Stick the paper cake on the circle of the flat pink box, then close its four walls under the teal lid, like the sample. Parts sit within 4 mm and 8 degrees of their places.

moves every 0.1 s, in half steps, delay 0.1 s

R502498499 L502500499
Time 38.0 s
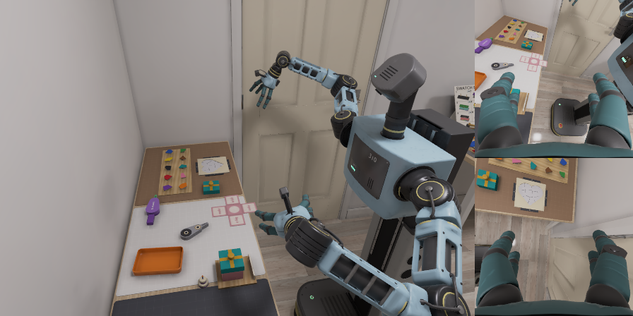C531 R526624601450586511476475594112t519434631i519566631m481566631r481434631e622604576 L531628395495545589595476518112t519566631i519434631m481434631r481566631e600641336

B504498500
B513491500
R500500500 L500500500 B526483500
B537475501
B546469501
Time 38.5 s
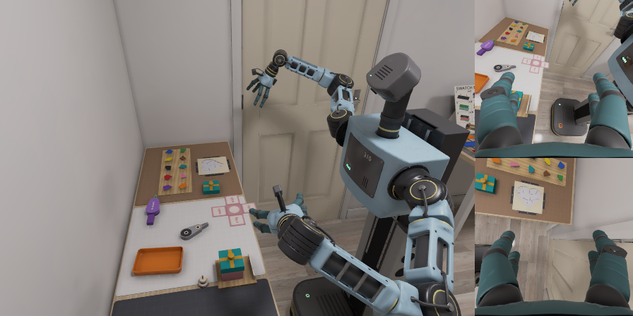C531 R517623604450586511477475594112t519434631i519566631m481566631r481434631e612604580 L523628399494545589595476518112t519566631i519434631m481434631r481566631e590641340

B551466501
B551466501
B547469501
B540474501
B529481500
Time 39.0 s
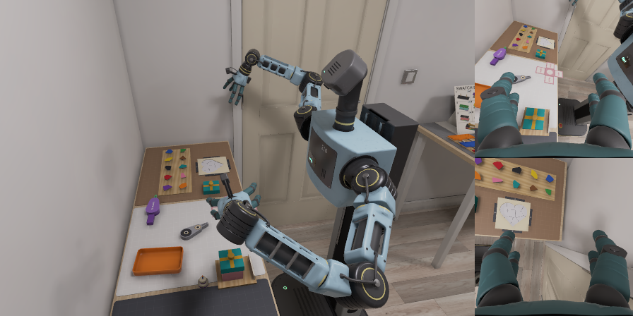C531 R489624615451586510476475594112t519434631i519566631m481566631r481434631e589604590 L496629410494545589595475519112t519566631i519434631m481434631r481566631e568641350

B516489500
hold
hold
hold
hold
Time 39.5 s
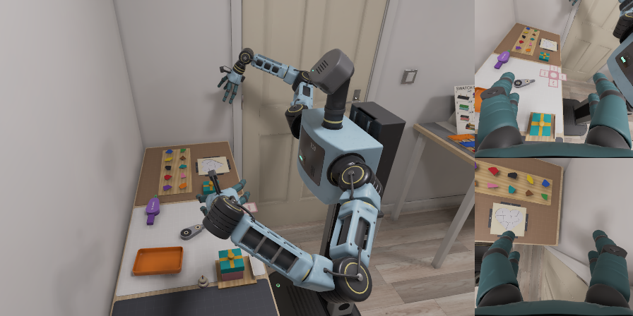C531 R485623618450586510476475594112t519434631i519566631m481566631r481434631e581604594 L491628413494545589595476519112t519566631i519434631m481434631r481566631e560641353

hold
hold
hold
hold
hold
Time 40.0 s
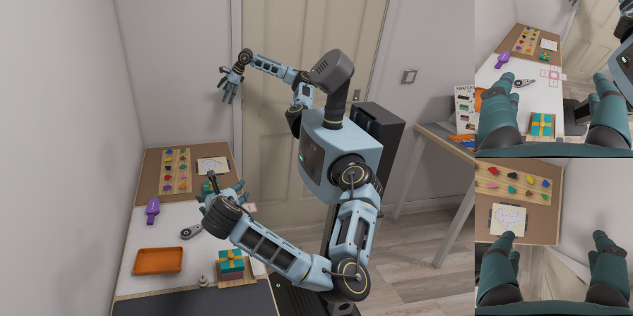C531 R484624618450586510476475594112t519434631i519566631m481566631r481434631e580604594 L490628413494545589595475519112t519566631i519434631m481434631r481566631e559641353

hold
hold
hold
R492508479488500499500t500506500i500494500m500494500r500506500 L500514496491490491500t500494500i500506500m500506500r500494500
R480520454473500495500t500512500i500488500m500488500r500512500 L496530491480478481500t500488500i500512500m500512500r500488500
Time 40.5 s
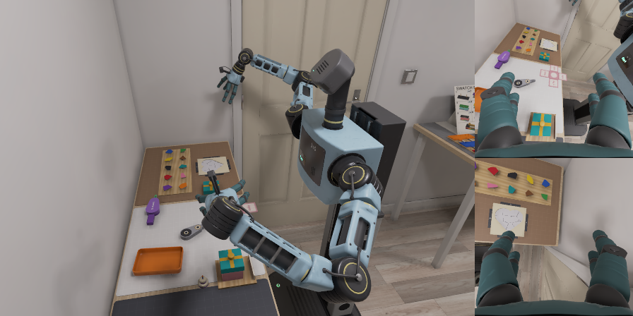C531 R483624617450586509476476594112t519436631i519564631m481564631r481436631e580604594 L490629413494546589595474520112t519564631i519435631m481435631r481565631e560641353

R463538418454500491500t500511500i500489500m500489500r500511500 L489556485465458468500t500488500i500512500m500512500r500488500
R449550392438500485500t500507501i500488502m500488502r500512502 L482572482454444460500t500489500i500511500m500511500r500489500
R443556374428500479500t500502500i500498500m500498500r500502500 L480586481448430456500t500489500i500511500m500511500r500489500
R445554366424498474500t500510501i500486501m500486501r500514501 L479590479447422459500t500489500i500511500m500511500r500489500
R451546359422498471500t500522500i500468498m500468498r500532498 L479590479450416464500t500489500i500511500m500511500r500489500
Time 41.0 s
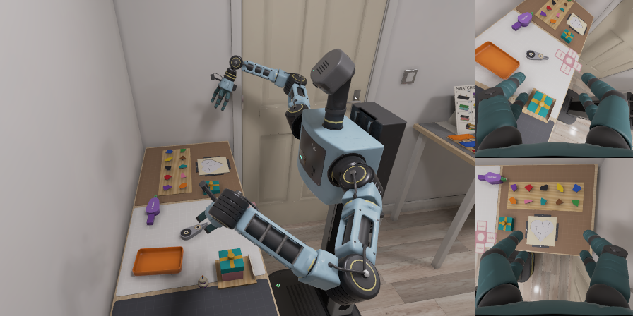C531 R474633598458588477476514596088t519447632i519552632m481552632r481448632e570607596 L486643410481571568573464558079t519547631i519451631m481451631r481549631e562637351

R456540355422498466500t500503500i500495500m500495500r500505500 L479588479453412471500t500495500i500511500m500511500r500489500
R462532350421498460500t500490498i500513498m500513498r500487498 L479590479455410479500t500496500i500504500m500504500r500496500
R465526348422496453500 L480592481456408486500t500496500i500504500m500504500r500496500
R472516347421494447500t500493499 L478594482459408493500t500491499i500512499m500512499r500488499
R476508347422492439500 L476592483462410498500t500498500i500503500m500503500r500497500
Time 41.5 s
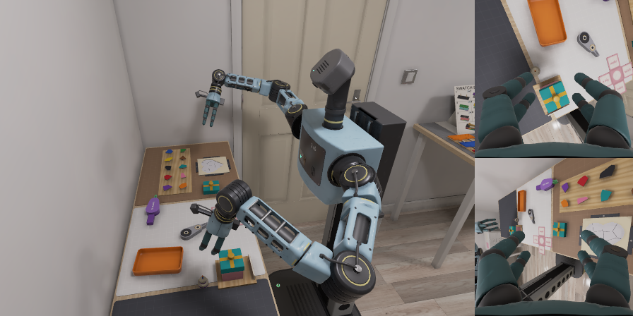C531 R464641563484565426490574567087t519448631i519551631m481551631r481449631e548618596 L480665404466593516508486599055t519535631i519464631m481464631r481536631e559637352

R482500351423490435500 L473596484469428504500t500501500
R487494356425486431500 L471596485478452506500
R488488364428484428500 L477578489488476503500r500502500
R492484371432480426500e419558446 L487552491
R492480380435476424500 L496526495
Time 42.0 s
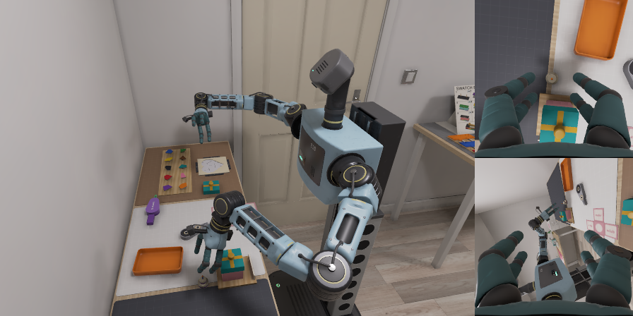C531 R461639532515516402530593520089t519447631i519553631m481553631r481447631e530630587 L474683401464593490474500596055t519536631i519465631m481465631r481535631e553643357

R492478389437472424500
R490478399439468423500 L502502499
R487480407442466425500
R488484424450468437500
R492486442462474452500
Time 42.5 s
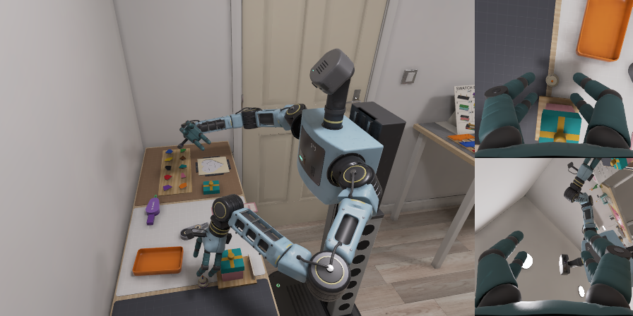C531 R458633511531461413574567496089t519447631i519553631m481553631r481447631e516643572 L474684400463592490474500596055t519536631i519465631m481465631r481536631e553643358

R497492466477484471500
hold
R503498496
hold
hold
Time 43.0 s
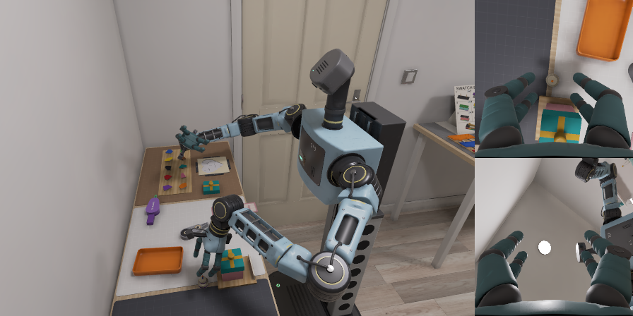C531 R457632507531449420582557495089t519447631i519553631m481553631r481447631e514647567 L474684400463593490474500596055t519536631i519465631m481465631r481536631e553643357

hold
hold
R504498500
R506496499 L504498500
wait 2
L502498499
hold
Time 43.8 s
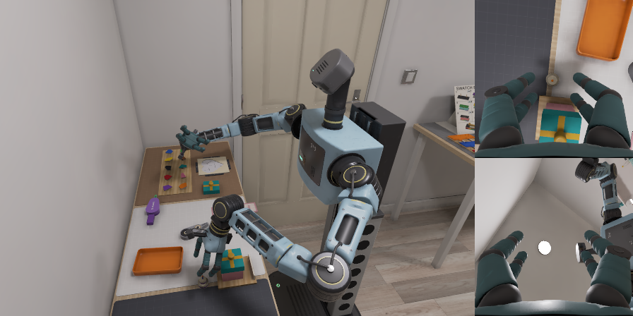C531 R457632507531449420582557495089t519447631i519553631m481553631r481447631e514646568 L474684400463593490474500596055t519536631i519465631m481465631r481536631e553643357

hold
L498514496t500497499i500505499m500505499r500495499
L493532494t500486497i500522495m500522495r500478495
L485560492501498502500t500495500i500508499m500508499r500492499
L480576490t500483496i500523493m500523493r500477493
L479576488t500504502i500491502m500491502r500509502
L482564491
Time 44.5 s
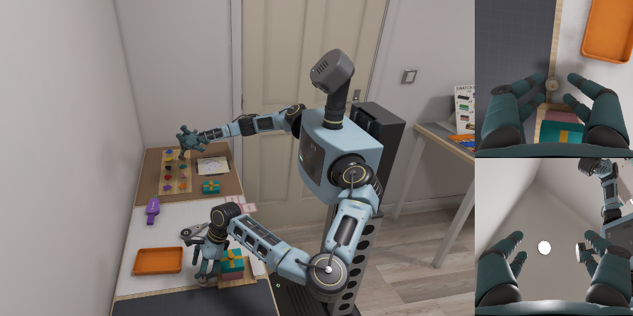C531 R457632507531449420582557495089t519447631i519553631m481553631r481447631e514646568 L471694399463592490473500596022t519522629i519483628m481483628r481517628e553647359

L487544495t500510502
L492528497
hold
hold
L502500499
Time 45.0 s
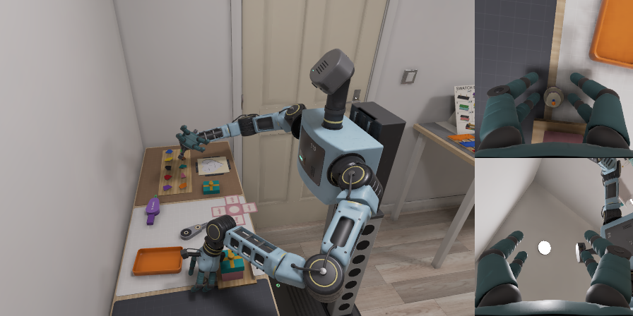C531 R457632507531449420582557495089t519447631i519553631m481553631r481447631e514646568 L468702398463592490473500596047t519532631i519469631m481469631r481531631e553649360

hold
hold
L502502499
L502504499
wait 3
L502500499
L502496499
hold
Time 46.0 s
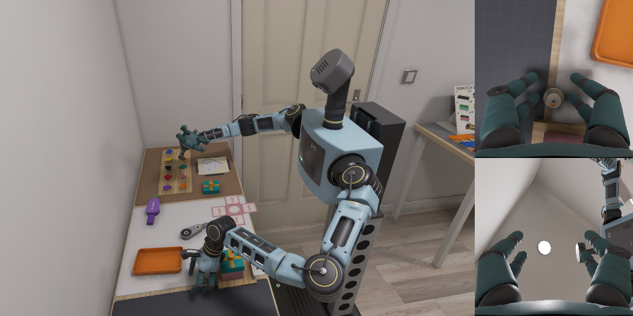C531 R457632507531449420582557495089t519447631i519553631m481553631r481447631e514646568 L468702398463592490473500596047t519532631i519469631m481469631r481531631e552649361

L502494499t500494500i500506500m500506500r500494500
Lt500488500i500512500m500512500r500488500
L503494501t500488500i500512500m500512500r500488500
Lt500489500i500511500m500511500r500488500
L502492499t500499499i500504498m500504498r500496498
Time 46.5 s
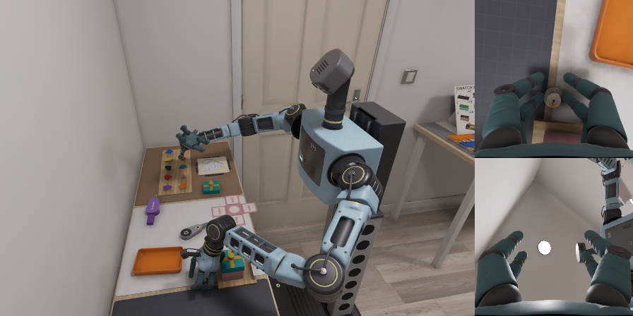C531 R457632507531449420582557495089t519447631i519553631m481553631r481447631e514646568 L468702398463592490473500596022t519519631i519481631m481477632r481523632e553649360

L502480499t500498498i500506497m500509496r500491496
L502460499t500497498i500508496m500513495r500488495
L503432501
L504412505t500498499
L507410519i500501499
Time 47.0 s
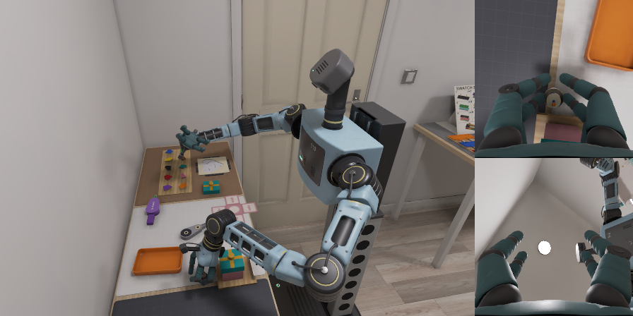C531 R457632507531449420582557495089t519447631i519553631m481553631r481447631e514646568 L469692398463592490473500596010t519515629i519489627m481478631r481522631e552646359

L511420537
L518442567500502500500
L524460593500504500500
L532482618500506500500
L536494631
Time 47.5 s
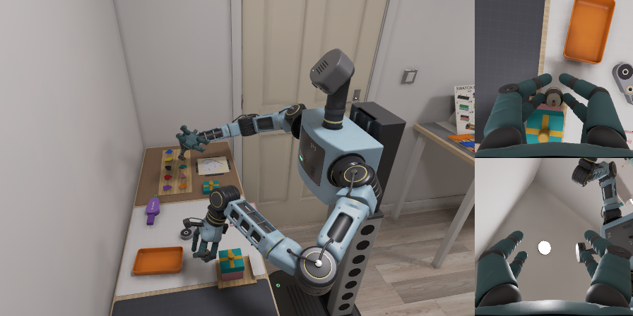C531 R457632507531449420582557495089t519447631i519553631m481553631r481447631e514646568 L472680412462592490474500597009t519515628i519490627m481478631r481522631e545644363

L538502641500506500500
L540502645
L540502645500506500500e435502582
L540502645502506499500e436492588
L539504643502506499500e436476590
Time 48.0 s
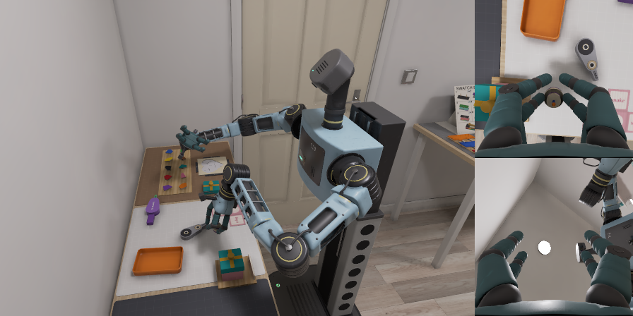C531 R457632507531449420582557495089t519447631i519553631m481553631r481447631e514646568 L481681443462592491478500598009t519515629i519489627m481478631r481522631e532646379

L539504643502506499500e439466595
L539502643500506500500e445464604
L540502640500506500500
L540506636502506499500
L538514626502506499500e482492606
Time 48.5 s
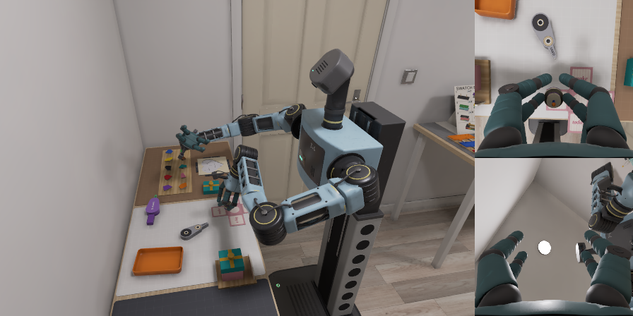C531 R457632508531449420582557495089t519447631i519553631m481553631r481447631e514646568 L489682473462592492482501598009t519515629i519489627m481478631r481522631e522641403

L528532595e489490580
L518550562e497498550
L509556529503502501500
L504550509
L503532501
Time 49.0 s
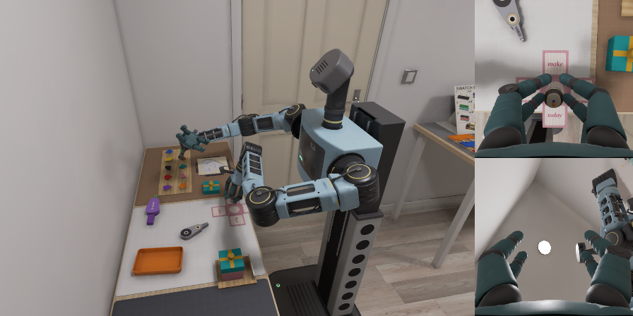C531 R457632507531449420582557495089t519447631i519553631m481553631r481447631e514646568 L493691487462592493484501599009t519515629i519489627m481478631r481522631e521641414

hold
hold
hold
L503498496
hold
hold
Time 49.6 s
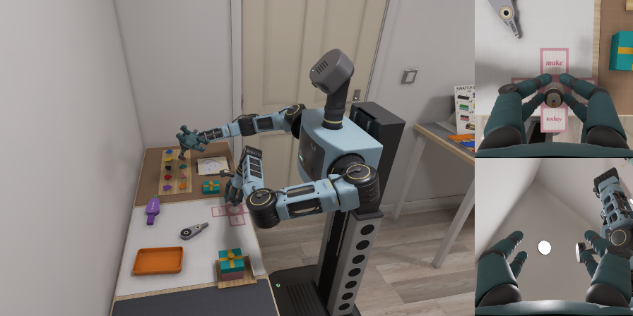C531 R457632508531449420582557495089t519447631i519553631m481553631r481447631e514646568 L493693487462592494484500599009t519515629i519489627m481478631r481522631e521642414

hold
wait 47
L502506499
L502516499
L501530502
L501540502
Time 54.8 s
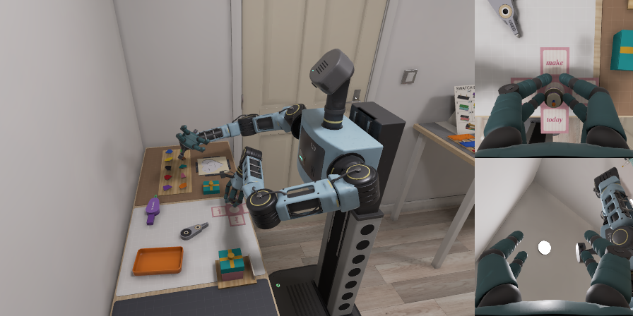C531 R457632507531449420582557495089t519447631i519553631m481553631r481447631e514646568 L493695487462592494484500599009t519515629i519489627m481478631r481522631e522643414

L501540502
L503534501
L502522499
L502512499
hold
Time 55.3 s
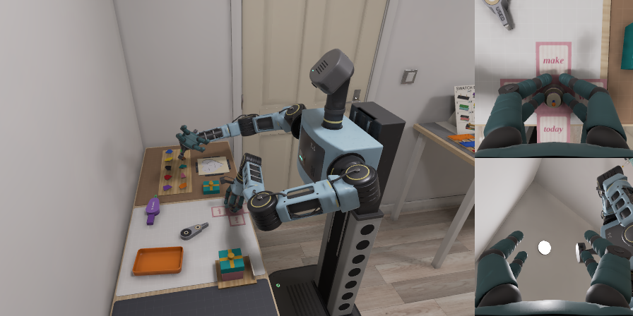C531 R457632507531449420582557495089t519447631i519553631m481553631r481447631e514646568 L492702488462592494484500599009t519515629i519489627m481478631r481522631e522645415

hold
hold
hold
L502500499
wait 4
Lt500501500i500498501m500510497r500490497
Lt500506502i500492503m500504499r500497499
Lt500511502i500486504m500497500r500503500
Lt500510502i500486503m500495500r500505500
Lr500505501
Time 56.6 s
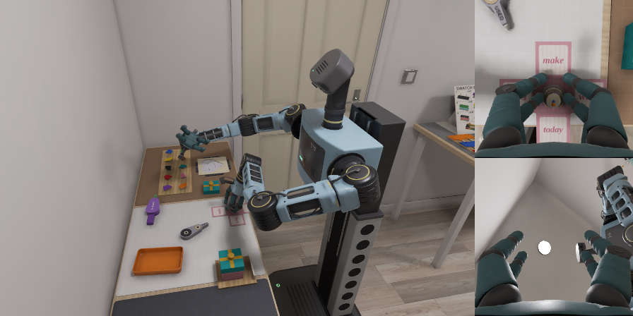C531 R457632507531449420582557495089t519447631i519553631m481553631r481447631e514646568 L492702488462592494484500599026t519523630i519480630m481476631r481523630e522645415

hold
L505498497503500492500
L508502498505500478500t500499500i500501500m500501500r500499500
L513504500505500464500t500495500i500504500m500504500r500495500
L513504500506500457500
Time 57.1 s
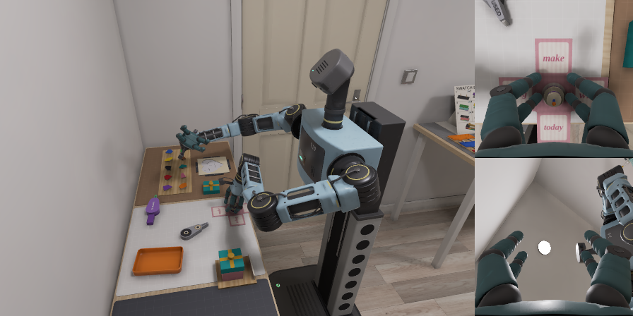C531 R457632507531449420582557495089t519447631i519553631m481553631r481447631e514646568 L493702488472596496484500599034t519525631i519475631m481474631r481526631e523646415

L516502501508500456500t500495500i500504500m500504500r500495500
L513502500508500456500t500495500i500504500m500504500r500495500
L512500501508500465500t500495500i500504500m500504500r500495500
Lt500495500i500504500m500504500r500495500
Lt500495500i500504500m500504500r500495500
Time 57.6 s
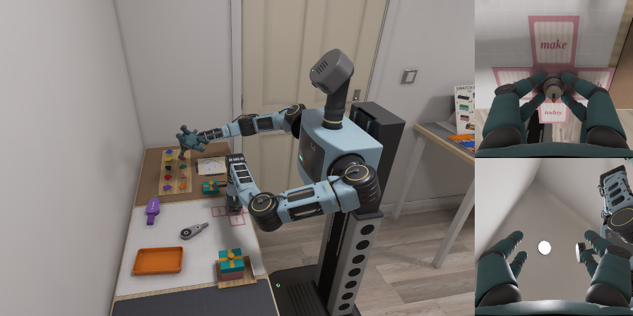C531 R457632507531449420582557495089t519447631i519553631m481553631r481447631e514646568 L496703488499600500484500599020t519517631i519481631m481480631r481518631e523647416

L504500498t500495500i500504500m500504500r500495500
Lt500495500i500504500m500504500r500495500
Lt500495500i500504500m500504500r500495500
Lt500501500i500501500m500499500r500495500
L501504497t500498499i500504499m500504499r500495498
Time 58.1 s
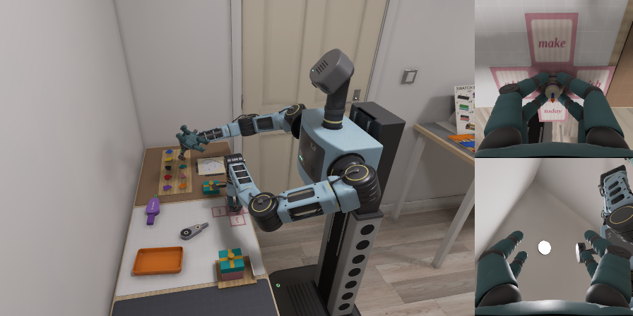C531 R457632507531449420582557495089t519447631i519553631m481553631r481447631e514646568 L497703489500600500484500599011t519512631i519485631m481483631r481513632e523647416

Lt500495497i500508497m500508497r500492496
Lt500496498i500505498m500506498r500496497
Li500505498m500506498r500495498
Lt500497499i500505498m500506498r500494498
Li500506498m500507498r500493498
hold
L503492496503502501500
L503474496508504503500m500506498r500493497
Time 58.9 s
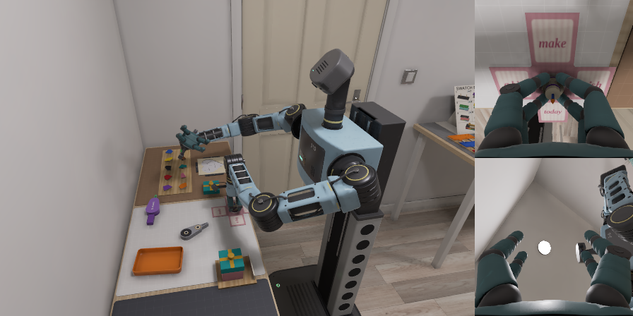C531 R457632507531449420582557495089t519447631i519553631m481553631r481447631e514646568 L496703488500600501484499599008t519510630i519487630m481485630r481512631e523647416

L503446496517508507500
L502418495526514512500t500498500i500503499m500504499r500495498
L499400483532516516500
L493392468535518517500
L486388447535518517500t499497499i500505498m500506498r500494498e514488405
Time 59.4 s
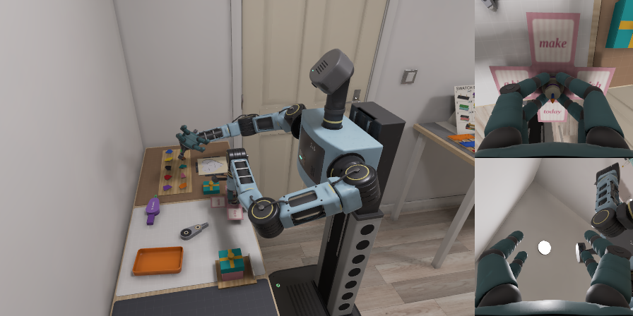C531 R457632507531449420582557495089t519447631i519553631m481553631r481447631e514646568 L496687486492598519494481598008t519510631i519486630m481485631r481512631e523644404

L480388430535518517500i500506498m500507498r500493498
R505498491 L475388415533518518500
R507498481 L471390407534518519500
R512498459 L469390402532518520500t500496498r500493497
R515498433 L469390402533516522500
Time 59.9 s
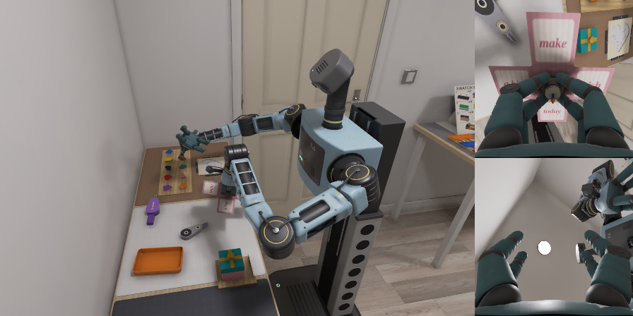C531 R458632505531449420582557495089t519447631i519553631m481553631r481447631e514647568 L490664470484588544511457590008t519510631i519487630m481485631r481512631e529641381

R520498402502500499500 L469390402533516522500
R523498376 L469390402533516522500
R527498361504502498500 L469390402531514523500
R528498354 L468390400532514525500
R530498353504502498500e475514443 L467390403532512525500
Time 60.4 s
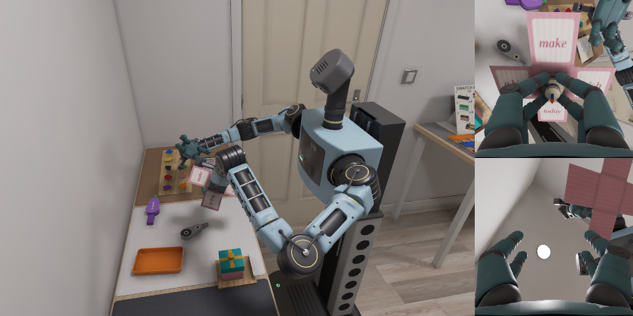C531 R462631480530449419583556496089t519447631i519553631m481553631r481447631e512651561 L482640450476572565528441576007t519510630i519486630m481485631r481511631e540639366

R530498353504500498500e474510435 L467390403533512527500
R530490362 L468396409530512526500
R531478374 L469406420528510527500
R529470398 L471436454521508521500
R527468425502502499500 L477472493
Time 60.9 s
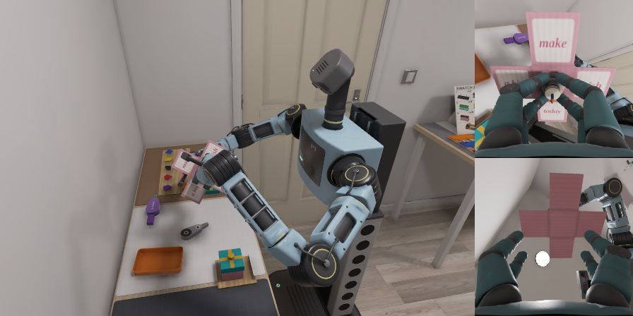C531 R467629451530450419583556497089t519447631i519553631m481553631r481447631e507652548 L475619433471552580545434560007t519510630i519486630m481485631r481511631e545637361

R517476457 L484498517
R509486482 L492506520503500501500t500499500i500504499m500505498r500496499
R505494496
hold
hold
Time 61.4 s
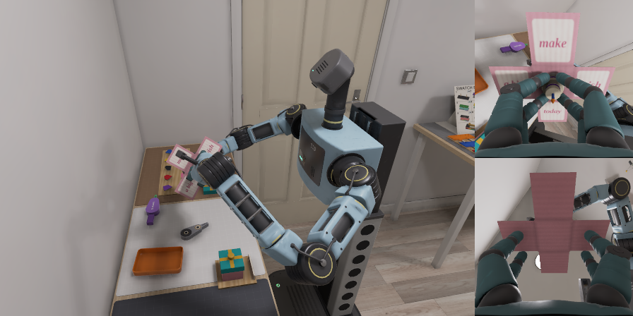C531 R469626446530450418583555496089t519447631i519553631m481553631r481447631e506652546 L473619435471549582547433557008t519511631i519486630m481485631r481512631e543638363

hold
hold
L500504509
L497508517502500499500
L492514530
L490518536
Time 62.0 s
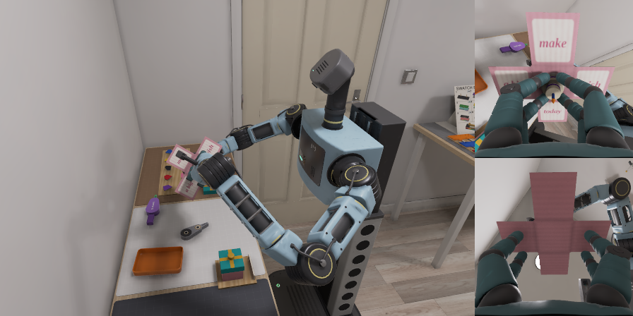C531 R469626446529450418583555496089t519447631i519553631m481553631r481447631e506652546 L472620437471549582547432557008t519511631i519487630m481485630r481512631e543639363

L490520536
Rt500506500i500494500m500494500r500506500 L493516528
Rt500512500i500488500m500488500r500512500 L496510520
Rt500512500i500488500m500488500r500512500 L498506514r500494497
Rt500501501i500498501m500497501r500502501 L500504509i500503499m500504499r500495498
